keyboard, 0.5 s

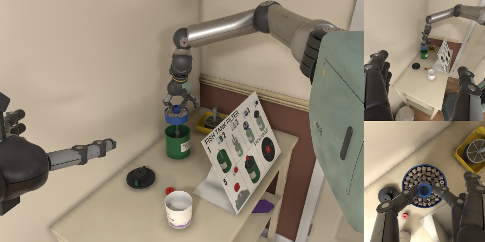R -42 652 1122, -12 95 27, 91 0 42, 20, tips 0 -19 144, 23 79 145, 0 18 146, -23 78 145. L -194 278 393, 20 29 94, 97 7 -23, 126, tips 0 76 145, 23 -74 147, 0 -74 147, -23 -74 147. Base. Camera 1713, -2 54 84, 100 3 0

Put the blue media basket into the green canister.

R> f39 w4 x14
